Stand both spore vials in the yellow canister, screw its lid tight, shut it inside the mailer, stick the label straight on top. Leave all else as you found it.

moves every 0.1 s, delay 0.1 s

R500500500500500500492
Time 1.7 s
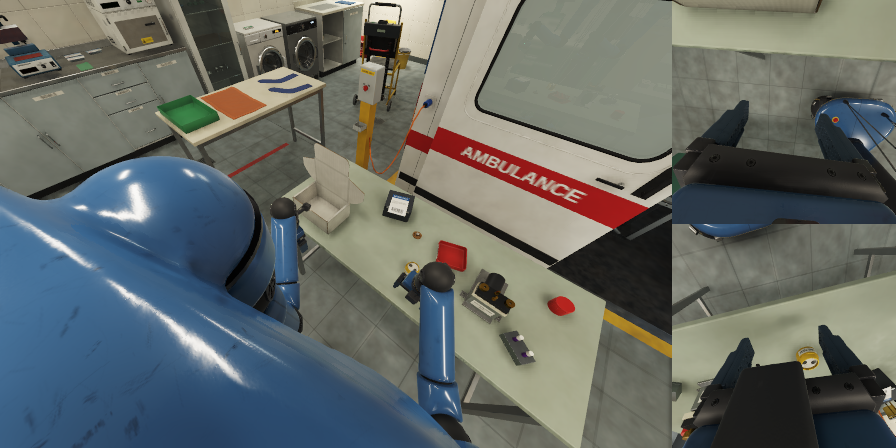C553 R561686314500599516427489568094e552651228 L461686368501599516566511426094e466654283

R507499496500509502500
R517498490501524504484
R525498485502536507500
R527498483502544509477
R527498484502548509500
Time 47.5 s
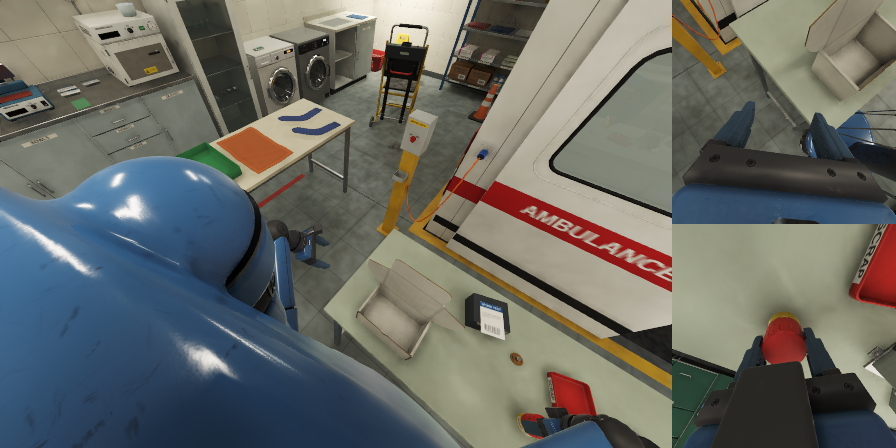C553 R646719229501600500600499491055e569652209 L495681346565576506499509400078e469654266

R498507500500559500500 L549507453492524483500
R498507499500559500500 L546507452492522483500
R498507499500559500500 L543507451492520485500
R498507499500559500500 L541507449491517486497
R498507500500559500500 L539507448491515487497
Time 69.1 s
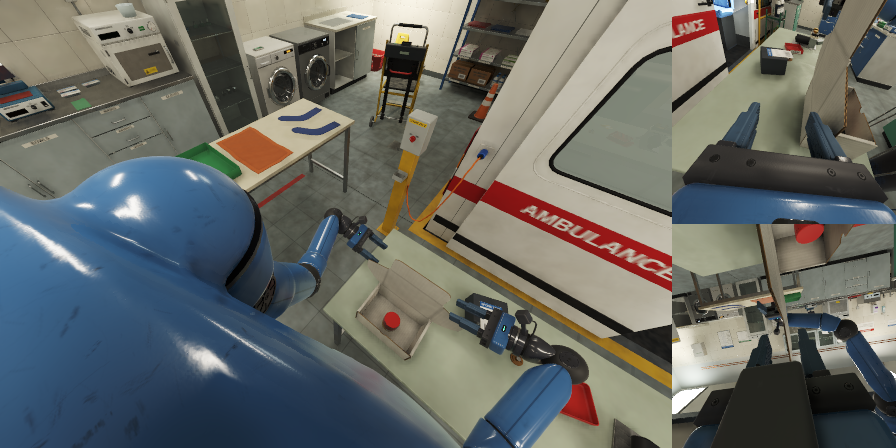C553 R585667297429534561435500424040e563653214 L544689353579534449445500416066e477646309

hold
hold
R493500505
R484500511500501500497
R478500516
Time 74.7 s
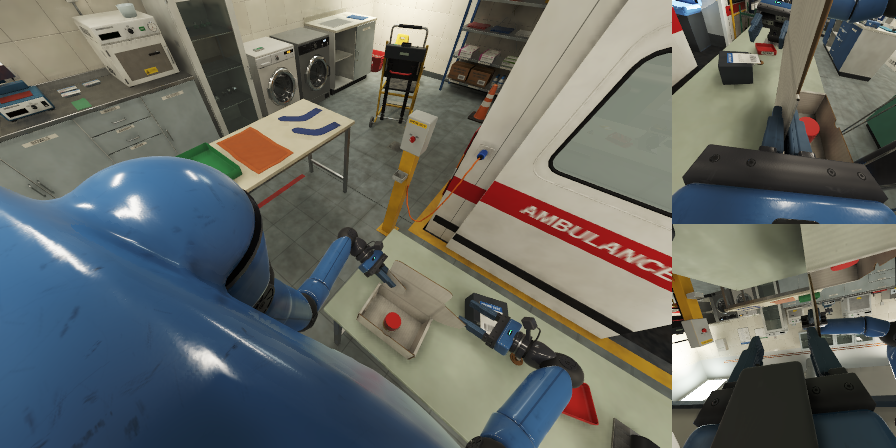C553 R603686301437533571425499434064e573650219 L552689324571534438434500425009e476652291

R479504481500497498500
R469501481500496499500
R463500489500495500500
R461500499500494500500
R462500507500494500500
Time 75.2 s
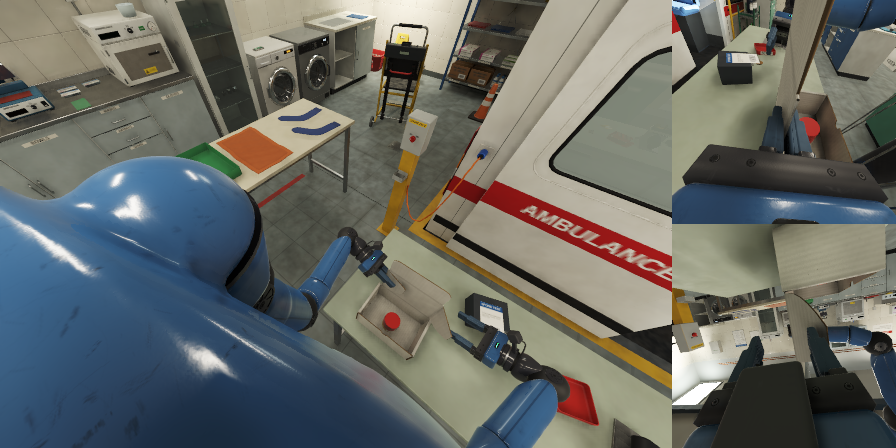C553 R591689293435534568428500430064e563653212 L552689324570534437433500425009e476652291

R468500516500495500500
R477500525500496500500
R485499526500498500476
R490499519500499500500
R494499511
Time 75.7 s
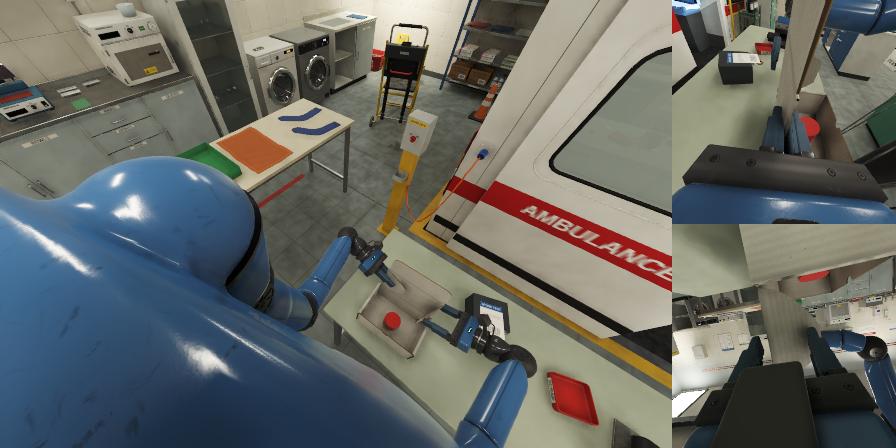C553 R576689302429535562434500425064e559653213 L552689324570534438434500425009e476652291

R498500505
hold
hold
R500500500500500500468
hold
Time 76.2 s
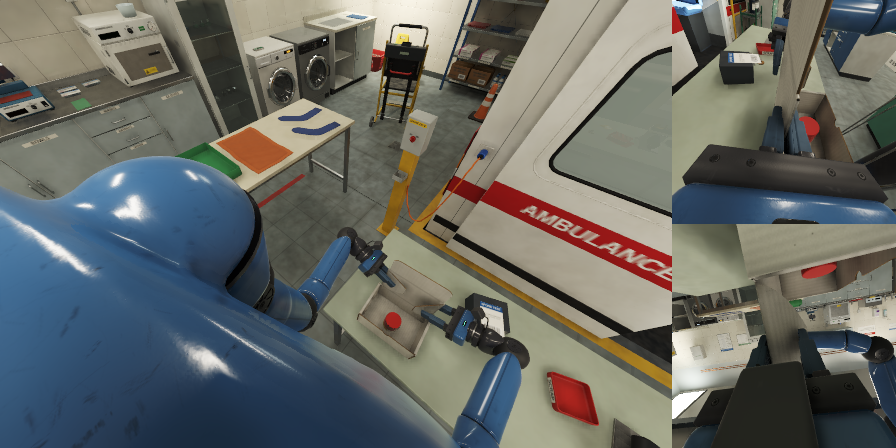C553 R574689305429535561435500424040e560653214 L552689324571534439434500424009e476652291

hold
R499500499
hold
hold
R499500500500502500497
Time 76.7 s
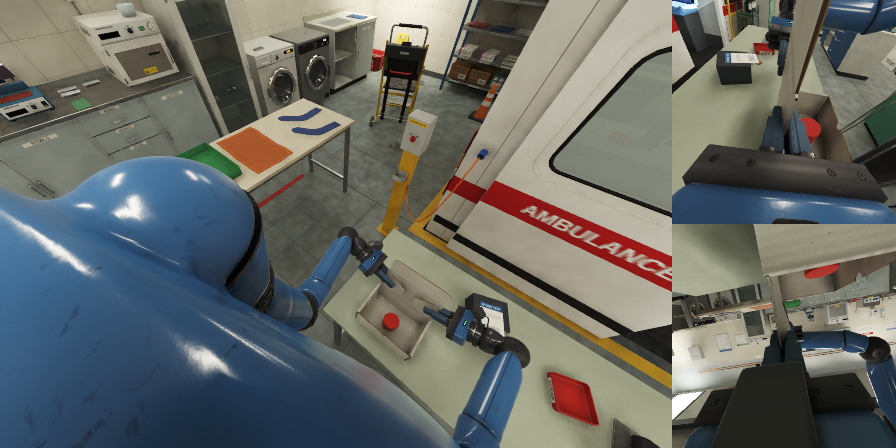C553 R574689305428534561436500424010e560653215 L552689324570534437433500426010e476652291

hold
hold
R500500500
hold
hold
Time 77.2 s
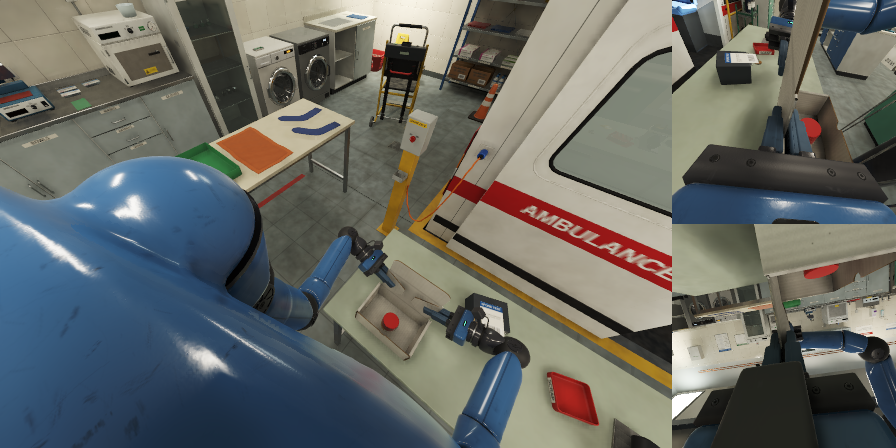C553 R574689305428534560436500423009e560653215 L552689324569534437432500426010e476652291

R498500499503502497500 L499500498503497497500
R496500496507502494500 L497500496507497494500
R494501493511503491500 L494500493510498491500
R492501491514503489500 L493501491513498489500
R492502491515502488500 L492502490515497487500
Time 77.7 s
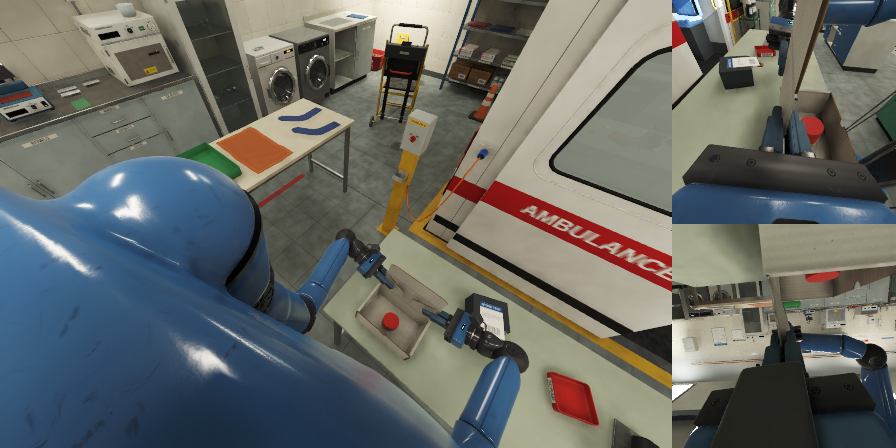C553 R572689303431534564436513424009e557654211 L550689322572534440433513427010e474653287

R492504491516502487500 L492503490515497486500
R492505491517503487500 L493505491515498486500
R493506491516503488500 L493505491515498486500
R493507492516502488500 L493506492515498486500
R494507493516502488500 L494506492514498487500
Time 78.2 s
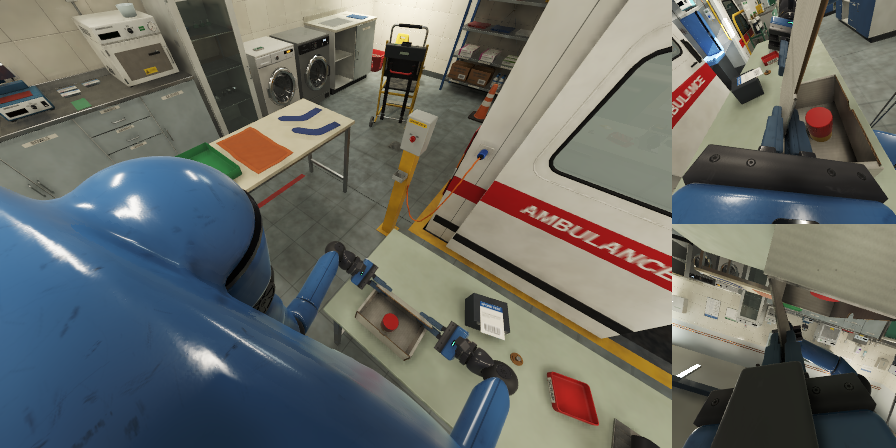C553 R568691298439530573445550433009e547654202 L546691317581531450441550436010e468654275

R494507493515502490500 L494506493513498487500
R495507494513502491500 L495506494511498488500
R496506496511502493500 L497505495508498490500
R498505497509502495508 L498504497506499493500
L499502498503499496500
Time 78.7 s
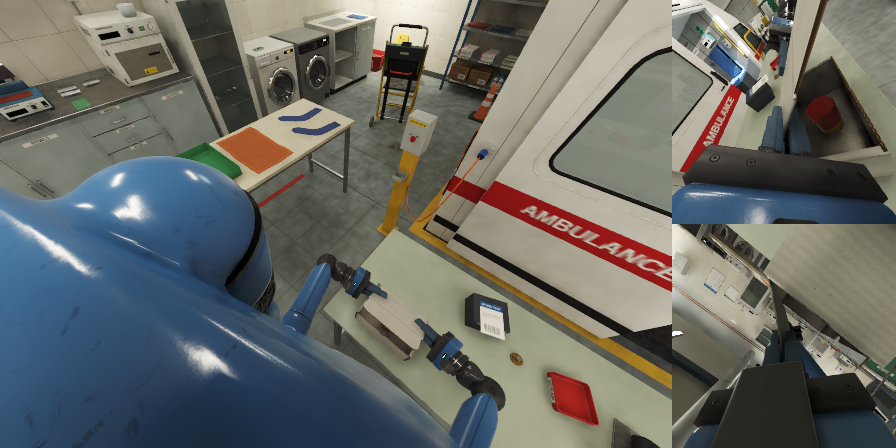C553 R565695295445524580458575449009e542654197 L543695314587525457455575452010e465654268

hold
hold
hold
R499500500501501501500
R500499498501500500506
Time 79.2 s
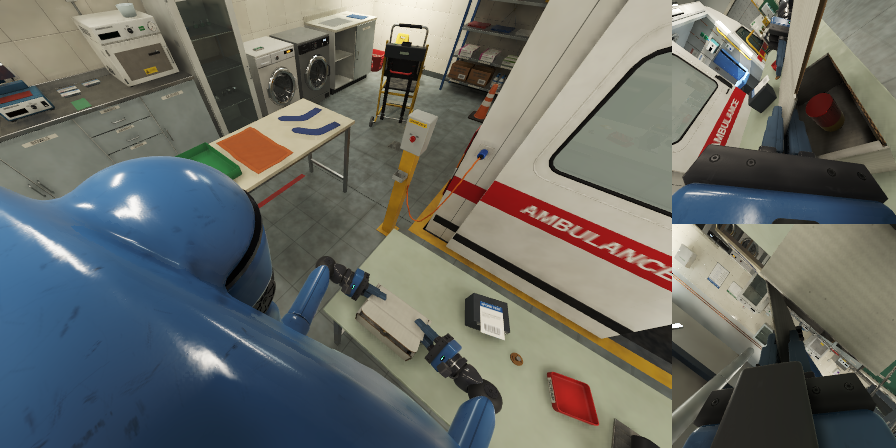C553 R565696294446521581459578452017e541654197 L543696313588524458457578454009e465654267

R506496489499500501500
R514493479498500502507
R519491471498500502500
R520489471497500501509
R516487482493503498500
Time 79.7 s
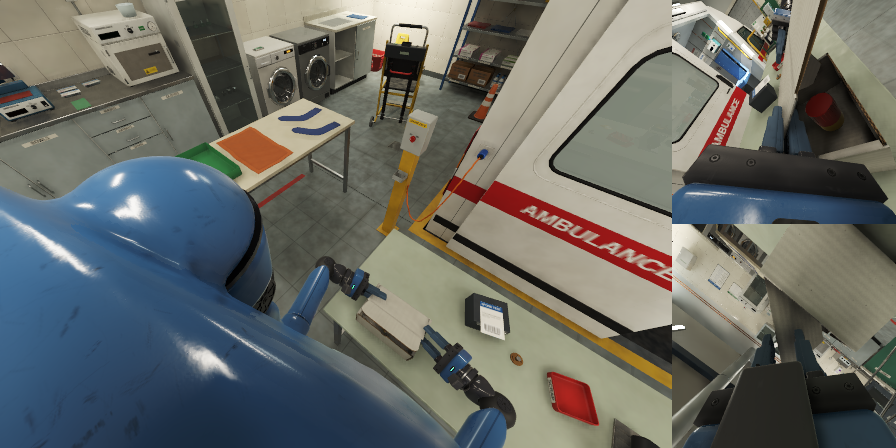C553 R570693286446522581457576451031e539653197 L543695313588524459457578454009e465654267

R511485495489508495510
R505479507484513491500
R499473514480517488509
R493473515480518487500
R489477513481517488505
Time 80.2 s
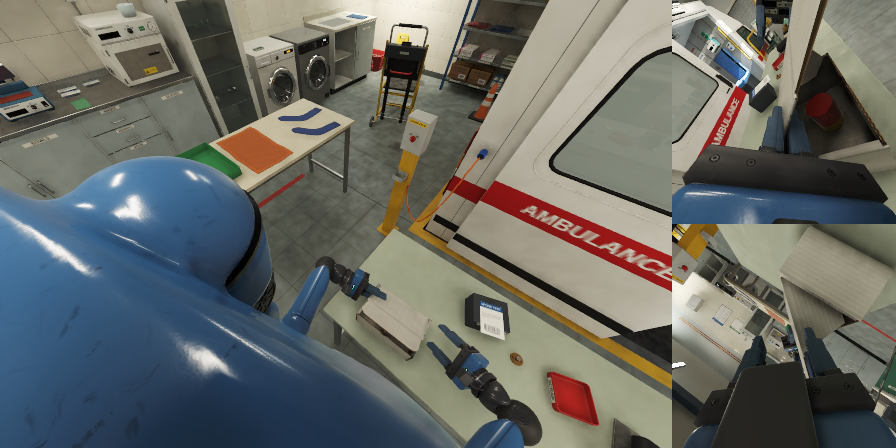C553 R575683284465548580456567441059e530651190 L543696313588524459457578454009e465654267

R486481510483516489500
R483485508484515489500
R480488507485514490500
R478489507485513490500
R476490506485514490500
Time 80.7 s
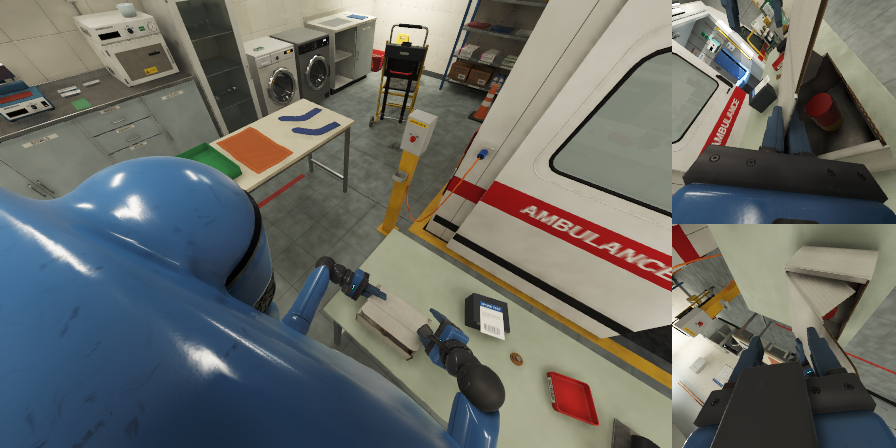C553 R566673290501577564451557434064e541650179 L543696313588524459457578454009e465654267

R475491506485514491500
R477494505486513492500
R482496503487511492500
R490498501492507495500 L500499500
hold
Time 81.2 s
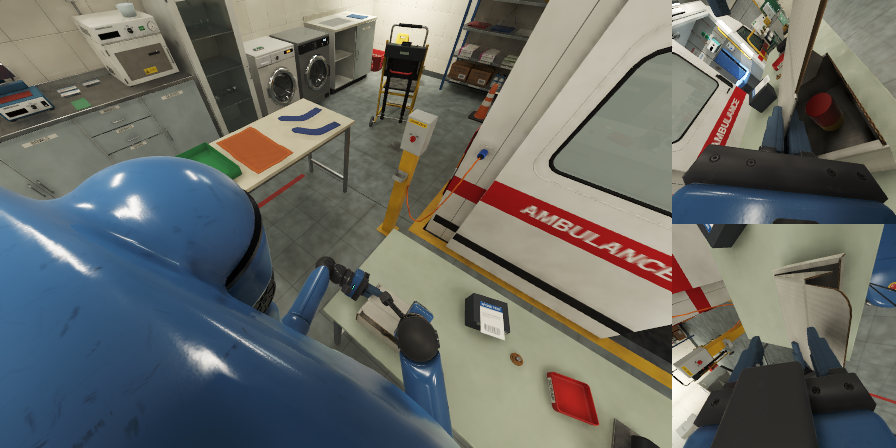C553 R554669292529588538444548433064e550654200 L543696313588524459457577453009e465654267

R500500499
hold
hold
hold
R494509492500498500500
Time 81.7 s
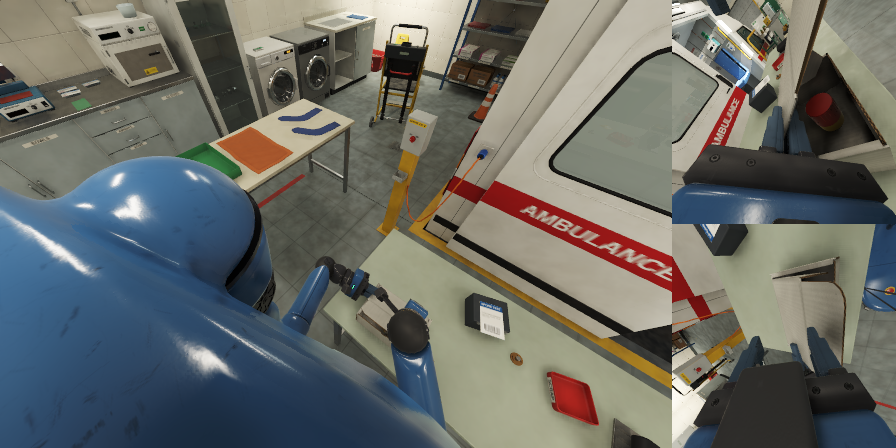C553 R553669293531588536443547433064e550654203 L543695313588524459457578454009e465654267

R489519485500496500500
R490527485
R494533489
R500537498
R507537507
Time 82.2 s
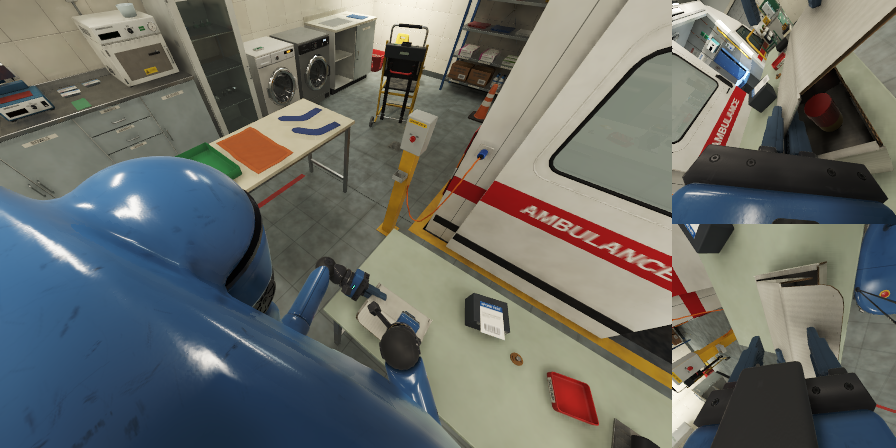C553 R549680288529588537445547431063e553654193 L543696313588524459457578455010e465654267

R511528514
R512519515
R508511510
L499498499498500499500
L499499498
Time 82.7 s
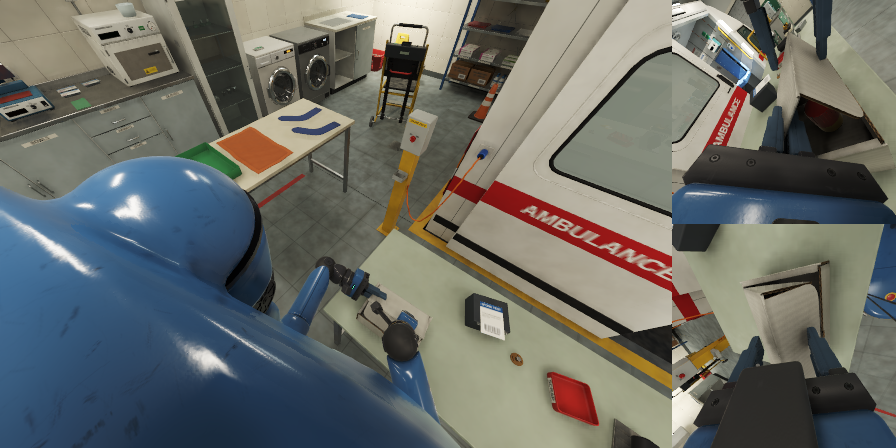C553 R553692292529589536445546431064e551654193 L543695313588524459458578454009e465654267

hold
hold
R501500501500500500485
hold
hold
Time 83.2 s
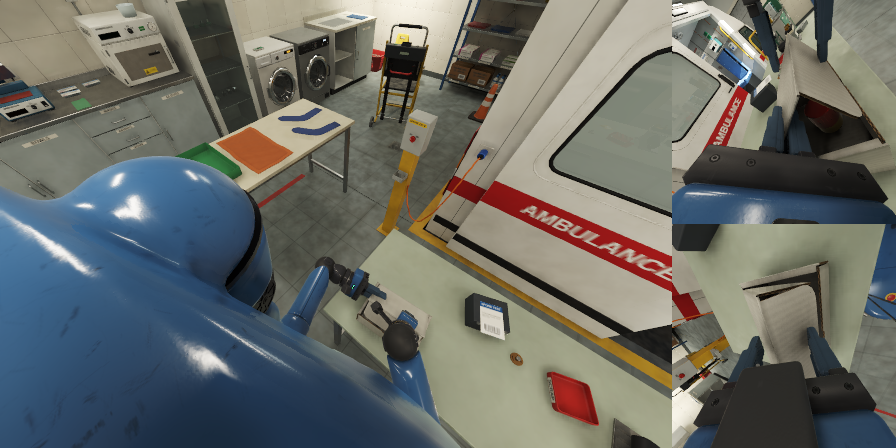C553 R553693293529589536445546430064e551654194 L543695314588523459458578453009e465654267

hold
R500500500501500500497
hold
hold
R500503500500499500500
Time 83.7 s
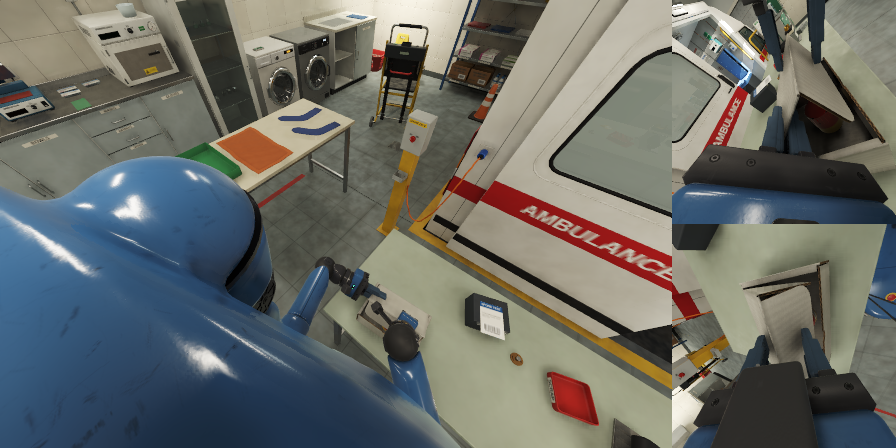C553 R554692293529588537445547431048e552654194 L543695313588523459458578453009e465654267

R500504500499498500500
hold
R499503500500499500500
hold
hold
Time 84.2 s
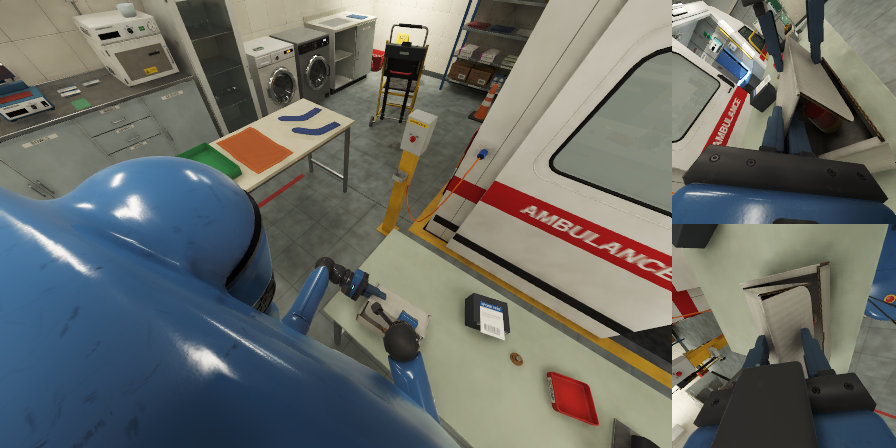C553 R554693293528588537447547429048e551654193 L543696313588523459458578453009e465654267

R500500500500500500500 L500500500500500500500
hold
R500500500
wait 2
R499502499501500499500 L500501499502500499500
R499504498502500499500 L499502498504500498500
R498505497502500499500 L499503498505500497500
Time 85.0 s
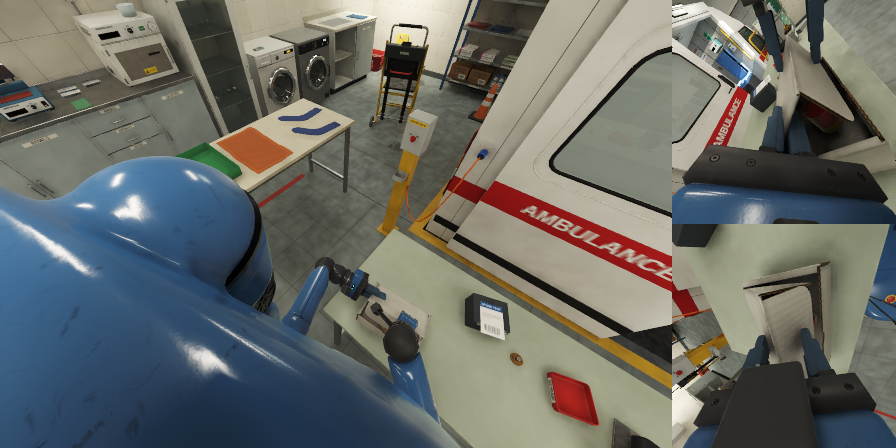C553 R553693292529588538447548430047e552654193 L542696313588523459459579454009e465654267

R498506497503500498500 L498504498505500496500
R498506497503500498500 L498504498506500496500
R498506497503500498500 L499504498506500496500
R499506498502500498500 L499503498505500496500
R499505499502501499509 L499503499504500497500
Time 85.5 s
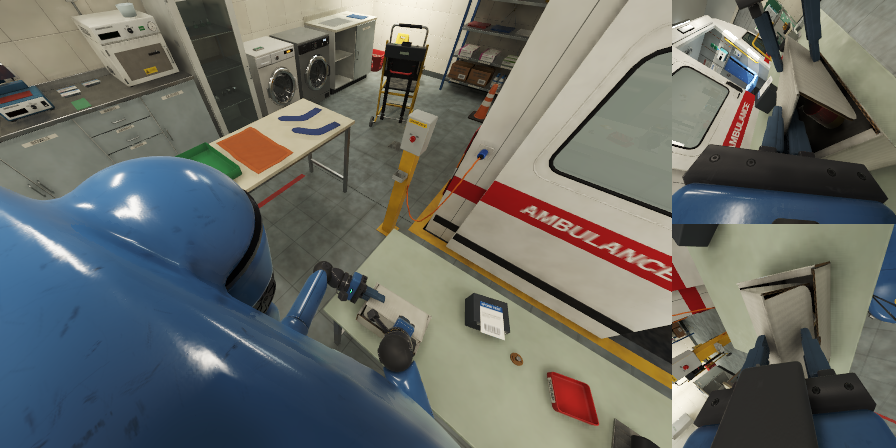C553 R552696291532585543450553432047e553653189 L542698312590520462465586463009e464654266

R499503499
L500500499501500500500
R500500500500500500500
R500500500
hold
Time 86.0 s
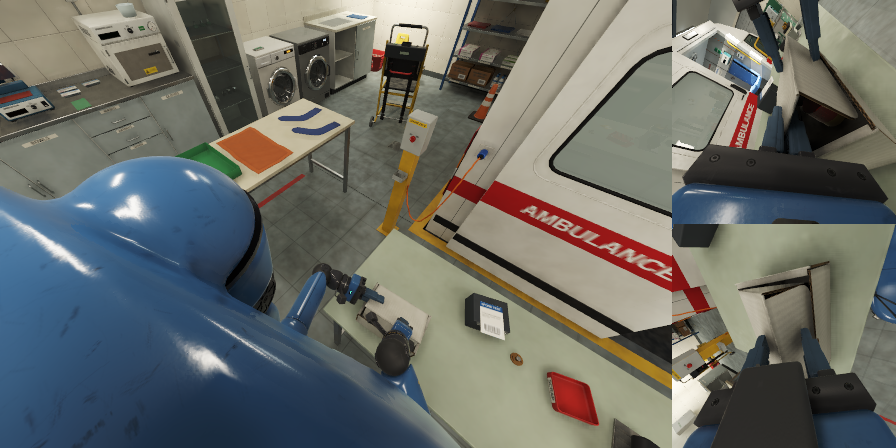C553 R552698291533583544450555433047e554653188 L541699312591519463468588466009e464654265

hold
hold
R499500499499500500500
R495499495496499503500
R491499491493499506500
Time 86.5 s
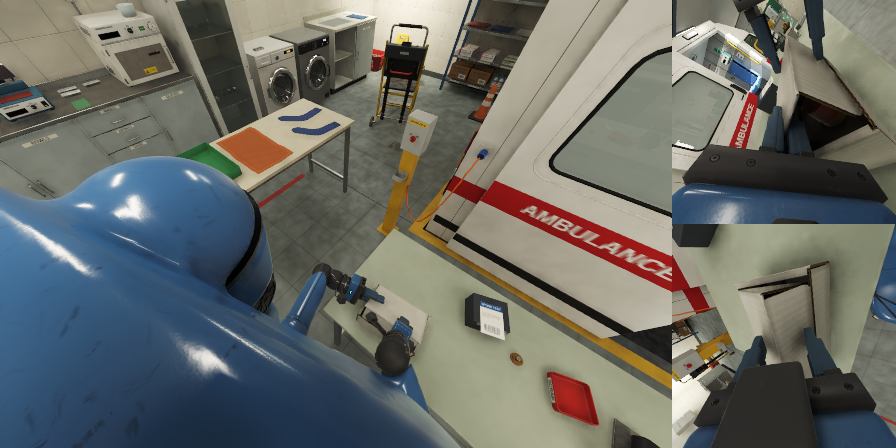C553 R552698290533584544450555433056e554653188 L541699312591519463467588466009e464654265

R494499493494499504500
hold
R499501499
hold
L501499502500499500508
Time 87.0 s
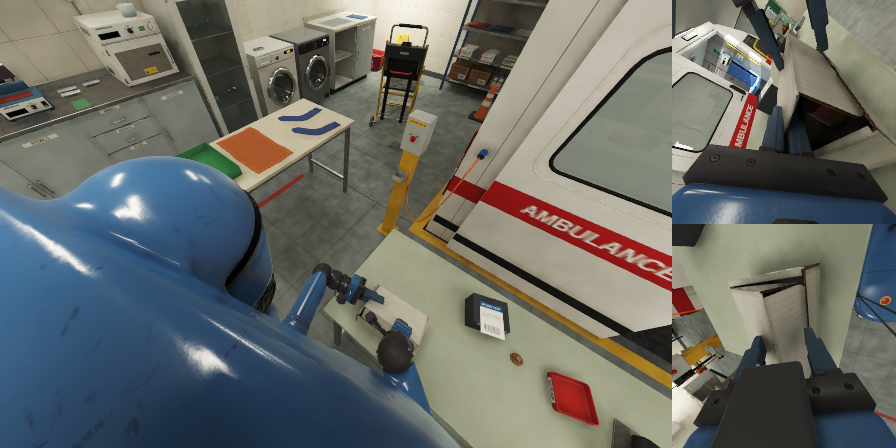C553 R550697288528588538448547429057e553653189 L541699311590519462467588466009e464654265

R499501499
hold
hold
hold
hold
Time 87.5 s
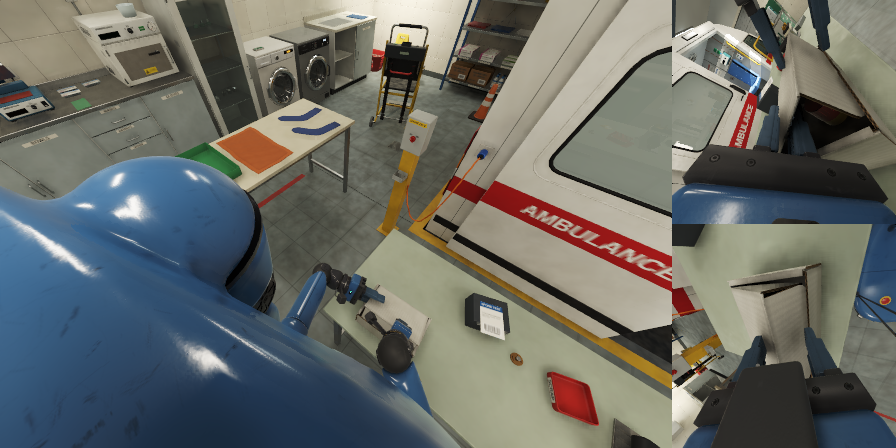C553 R550697288528588538448547429057e553653189 L541699312591519462467588466017e464654265

R499501499499500501500 L498500501500499500505
R499501500498500502500 L489498503
R499502500497500502500 L479496505499498499506
L470495508498496499500
L465494509498496499504
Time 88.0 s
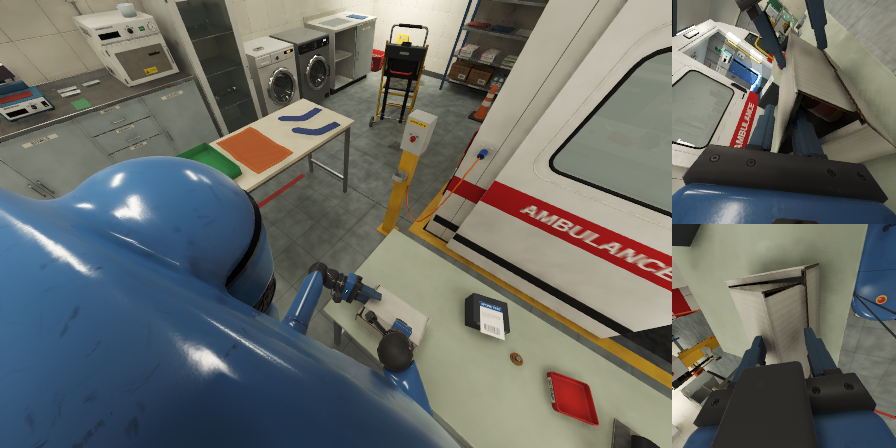C553 R549697288526589536447545428056e553653190 L536698313591519464468588465029e465654264

L470495508498497499500
R499502500 L480497505498498500500
R498507498 L490498503499499500500
R497513496
R497516496
